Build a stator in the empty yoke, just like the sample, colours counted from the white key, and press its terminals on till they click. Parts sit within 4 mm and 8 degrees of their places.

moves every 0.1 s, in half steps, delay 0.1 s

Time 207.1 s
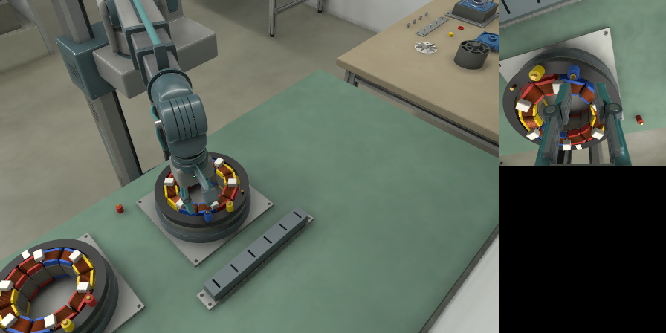C546 R470656373500600500414500450029e461602396

R364530547500482500500
R363536547501482502500
R361538548501482502500
R363538547501484502500
R363540547500484500500
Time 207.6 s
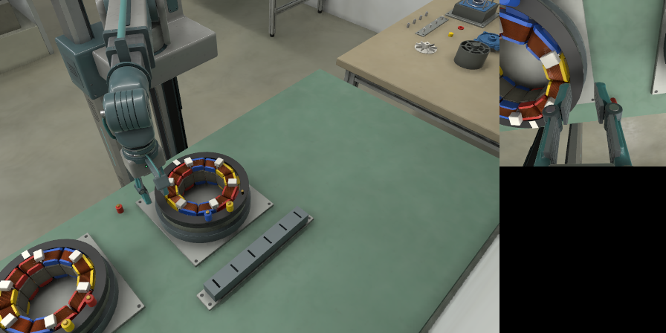C546 R441661383500600500421501439029e434607408

R374552544500484500500
R390568540501486502500
R421574529501490502500
R453570517
R479550506
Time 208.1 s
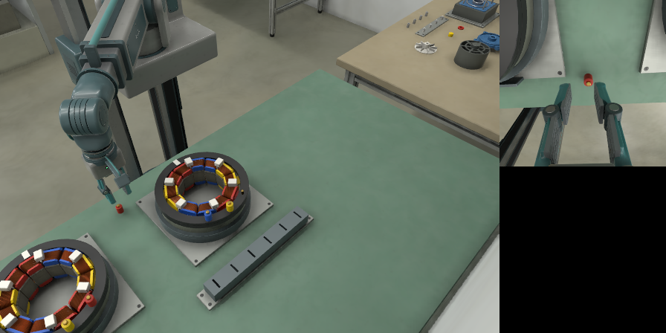C546 R420672390501600501427501432029e418615415

hold
hold
hold
hold
R500516500
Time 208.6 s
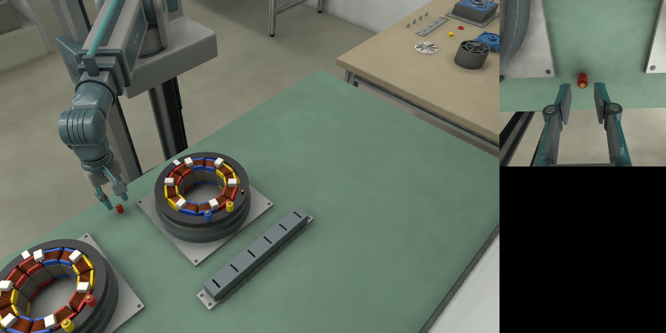C546 R417678391500600501427501431029e416620416

R502532499
R502544499498500501500
R502544499
R500530500
hold
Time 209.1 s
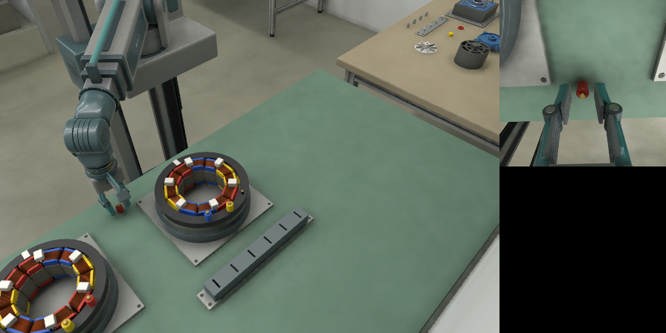C546 R417684391500600500427500431029e417624416

hold
hold
hold
R500500500500500500471
hold
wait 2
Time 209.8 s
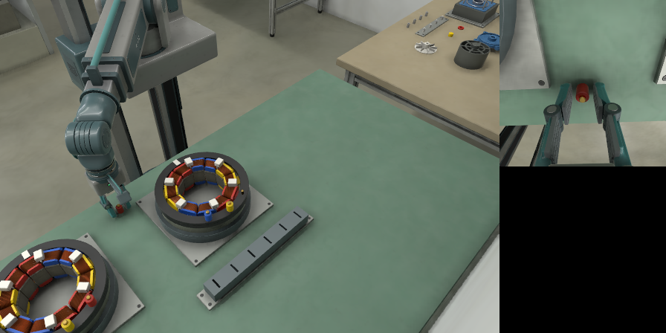C546 R417686391500600500427500431017e417626416

hold
hold
R500490500
R503470501
R509438500500498500500
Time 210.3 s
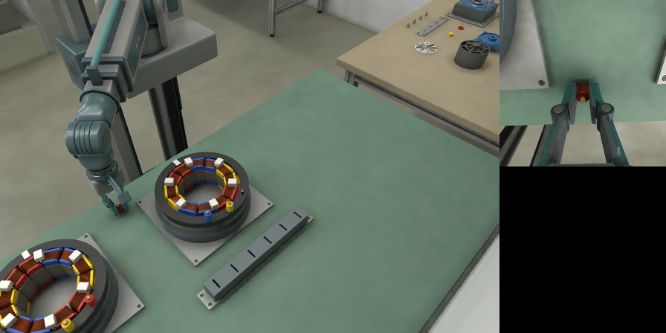C546 R417685391500600500427500431015e417625416

R521406501
R542388499500496500500
R566384498500492500500
R595396497502490499500
R617416496502488499500
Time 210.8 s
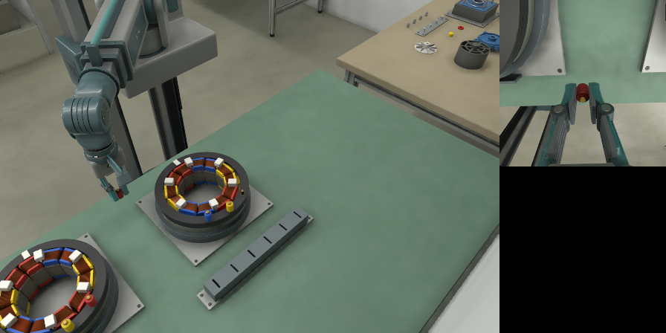C546 R422668391500600500429500430015e421612416

R635436496502486499500
R644452496500486500500
R648462496499486498500
R648466496499486498500
R648468496501484497500
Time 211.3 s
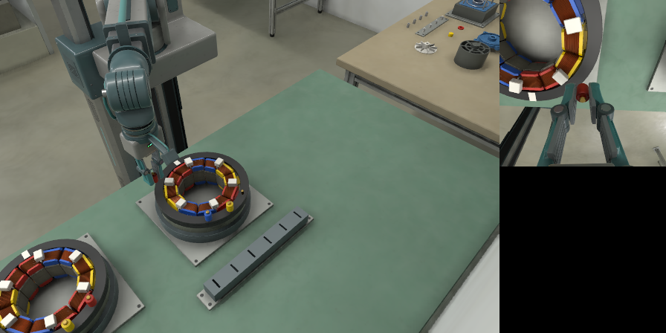C546 R451654390499600500436499423015e447600414

R650468495502484499500
R650470495502484499500
R650474495500486500500
R639498495499486498500
R619536496499488498500
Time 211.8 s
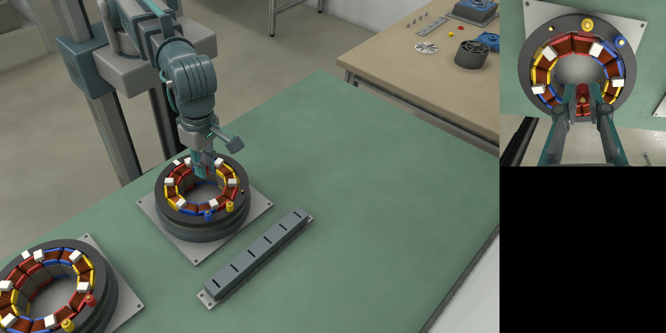C546 R480648389499600500444500417015e472595411

R586562497
R551570499501494497500
R525554501
R509532500
R503514501500500500500
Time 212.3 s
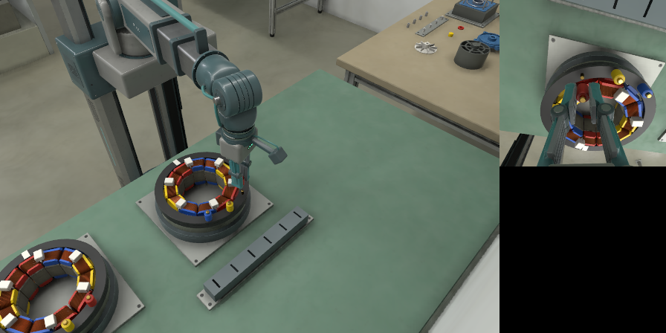C546 R494658389500600500448500414015e481603410

hold
hold
hold
R499508498
R499516498
R501520497
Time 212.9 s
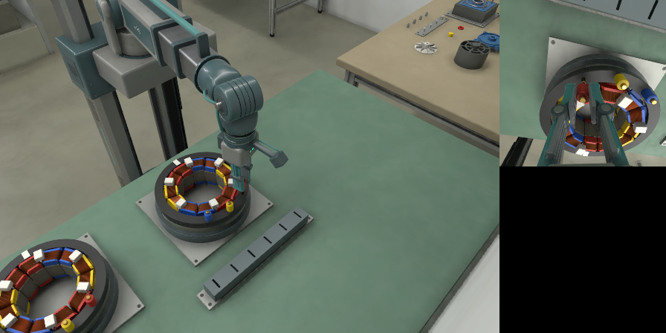C546 R494660389500600500448500414015e481605410

R502520499
R500518500
R500516500
hold
hold
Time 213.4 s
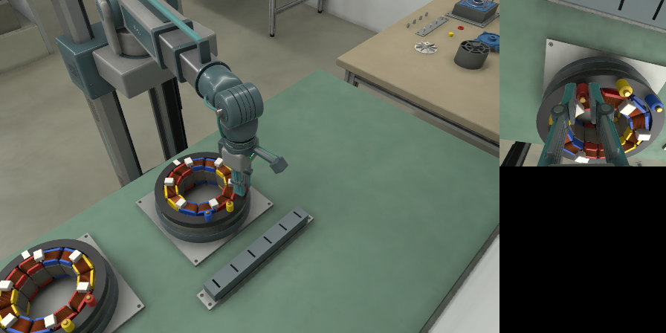C546 R494664389500600500448500414015e481608410

R500502500
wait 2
R500502500
R498506501
R498512501
R498514501
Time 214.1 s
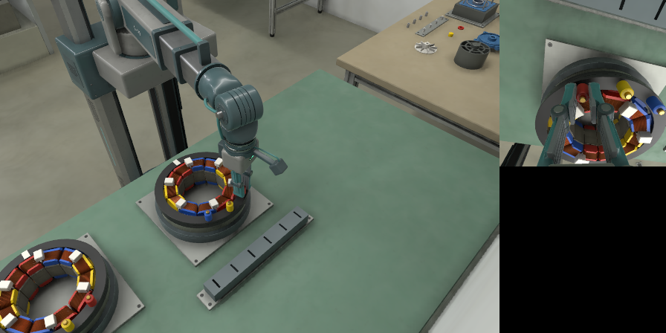C546 R494665389500600500448500414015e481609410

R500516500
R500520500
R500524500
R498524501
R498524501
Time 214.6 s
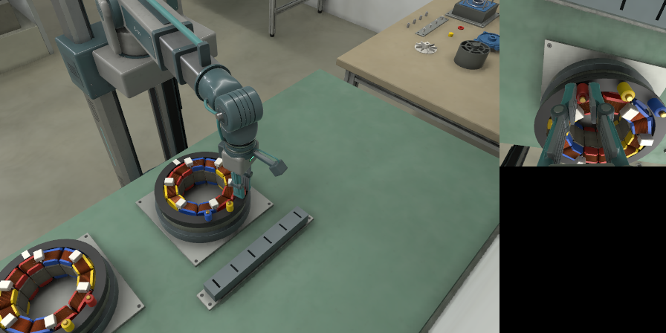C546 R494666389500600500448500414015e481610410

R500502500
hold
hold
hold
hold
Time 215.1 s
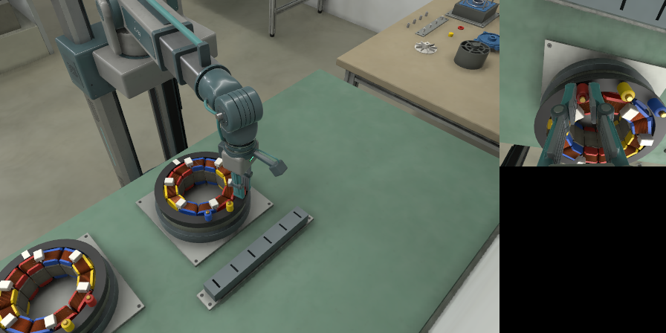C546 R494666389500600500448500414015e481610410

hold
R498502501500500500530
hold
hold
hold
hold
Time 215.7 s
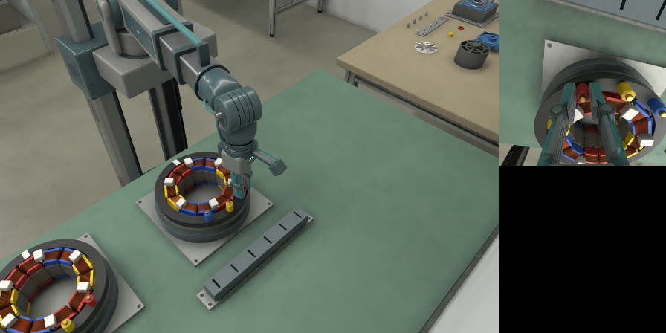C546 R494666389500600500448500414027e481610410

hold
hold
hold
R500494500
R500478500
R501452497
